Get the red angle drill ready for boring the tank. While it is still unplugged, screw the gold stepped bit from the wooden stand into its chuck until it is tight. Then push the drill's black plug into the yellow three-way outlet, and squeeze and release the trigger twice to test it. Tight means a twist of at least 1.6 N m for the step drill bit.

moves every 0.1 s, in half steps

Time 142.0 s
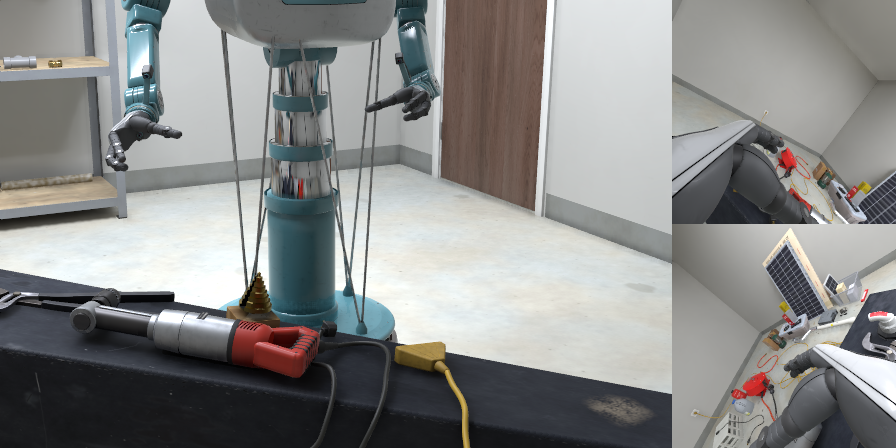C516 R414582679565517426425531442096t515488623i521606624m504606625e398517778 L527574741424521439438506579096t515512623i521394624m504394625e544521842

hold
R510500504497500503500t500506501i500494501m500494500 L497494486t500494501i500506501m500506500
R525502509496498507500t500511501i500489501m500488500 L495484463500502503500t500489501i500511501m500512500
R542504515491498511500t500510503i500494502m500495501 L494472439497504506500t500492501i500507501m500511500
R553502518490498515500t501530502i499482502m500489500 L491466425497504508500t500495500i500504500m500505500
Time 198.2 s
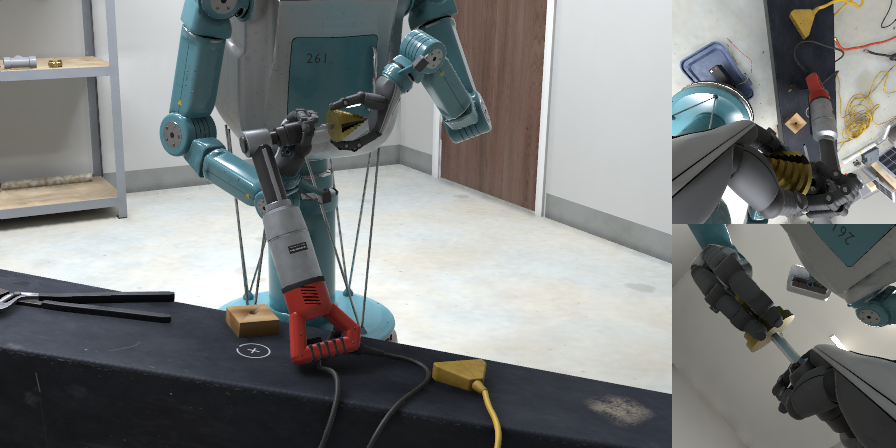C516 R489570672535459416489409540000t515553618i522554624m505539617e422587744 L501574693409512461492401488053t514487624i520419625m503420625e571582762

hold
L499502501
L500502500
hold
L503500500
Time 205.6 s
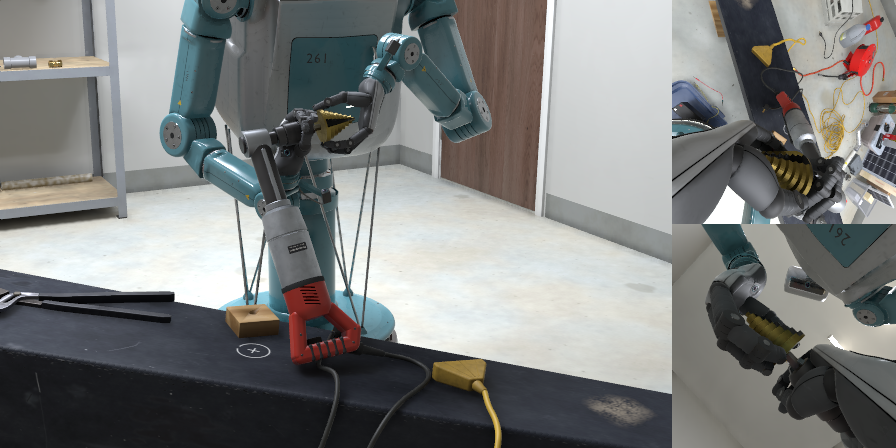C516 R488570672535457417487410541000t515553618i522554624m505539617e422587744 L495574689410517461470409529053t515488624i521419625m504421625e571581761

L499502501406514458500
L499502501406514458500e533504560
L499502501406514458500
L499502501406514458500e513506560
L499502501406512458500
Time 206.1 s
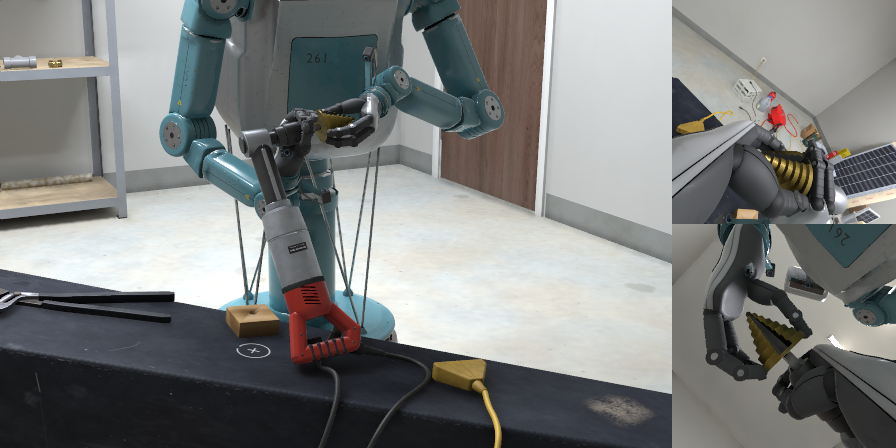C516 R488570673535457417487410541000t515553618i522554624m505539617e422587744 L495574689410516459456476587053t515488624i521419625m504421625e579582776

L500500500406512458500
L497500500406512458500
L496502501410512459500
L496504501416510462500
L497506500414510463500
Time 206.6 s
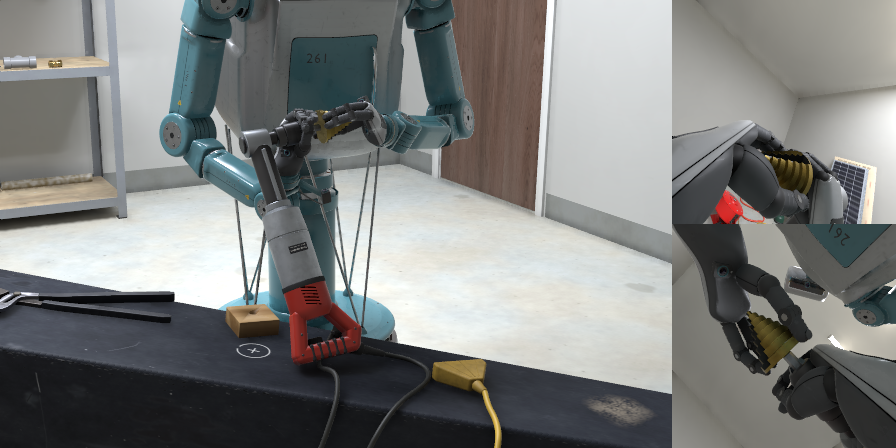C516 R488570673535457417487410541000t515553618i522554624m505539617e422587744 L495574689410515458475561576053t515488624i521419625m504421625e562589791

L499506501411510463500
Rt508536472 L499504499421508468500
L500502497441506476500
L500502497465504487500
hold
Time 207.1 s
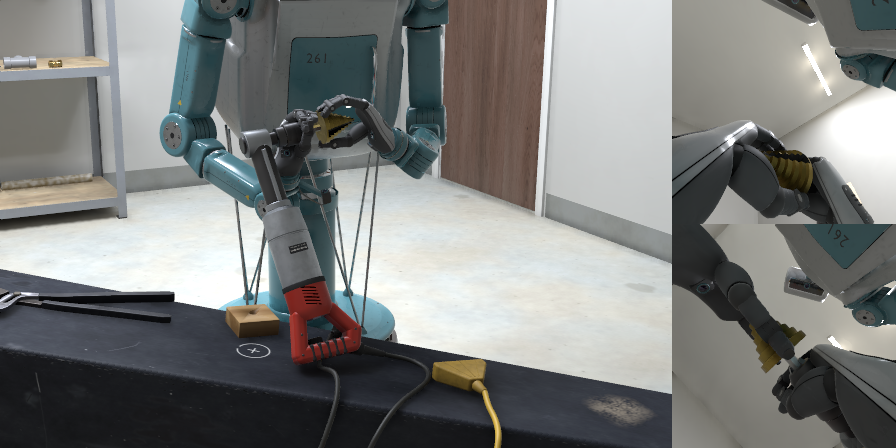C516 R488570673535457417487410541000t515552618i522554624m505539617e422587744 L495574689410513458500596529053t516487624i521419625m504420625e552590783

hold
L497502497482502493500e514498478
L497502497459504484500
L499502496435508474500
L499502496421512468500t503449481
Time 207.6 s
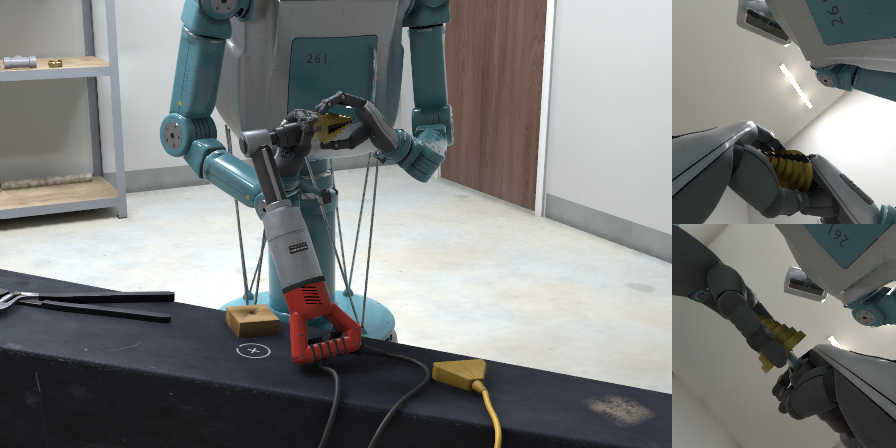C516 R488570673535457417487410541000t515552618i522554624m505539617e422587744 L495574689410512458513599502053t516487624i521419625m504420625e555589776

L500502494414514463500
L499502496413514462500
L499502496412514460500
L499500496410514462500
L499500496411514463500t507450482m501519495
